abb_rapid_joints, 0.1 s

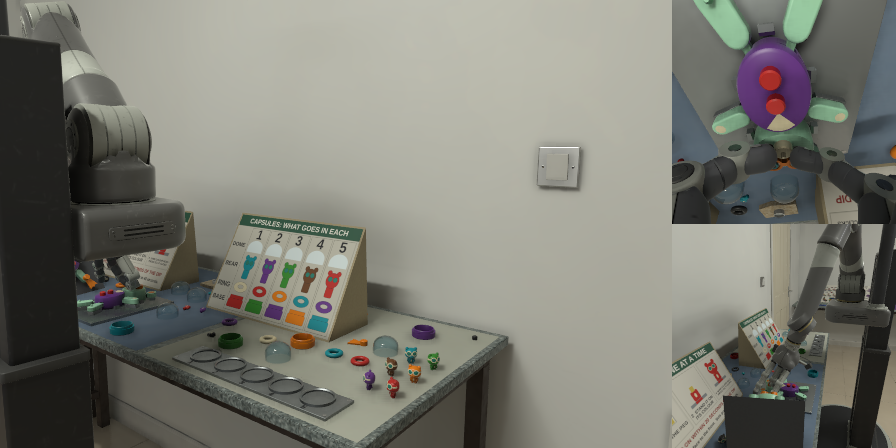R joints -85 48 -16 116 -43 14 24, 303 446 53, 35 3 -94, 7 100 6, 11, tips 0 -19 158, 30 115 164, 0 16 160, -30 115 164. Torso joints 855. Base. Camera -376 -929 441, 73 67 -15, 67 -74 1
MoveAbsJ [-85.1,48.1,-15.5,116.5,-42.6,13.8,24.4], vmax, fine, tool0;
g_MoveTo 10.9;
Set_thumb [0.0,-18.7,157.9];
Set_index [30.3,115.2,164.2];
Set_middle [0.0,15.5,160.2];
Set_ring [-30.3,115.5,163.9];
Set_torso [854.9];
Set_base [0.0,0.0,0.0];

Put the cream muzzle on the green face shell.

MoveAbsJ [-85.1,48.1,-15.6,116.5,-42.6,13.7,24.5], vmax, fine, tool0;
g_MoveTo 7.1;
Set_thumb [0.0,-16.9,157.0];
Set_index [30.3,114.8,164.3];
Set_middle [0.0,14.1,159.3];
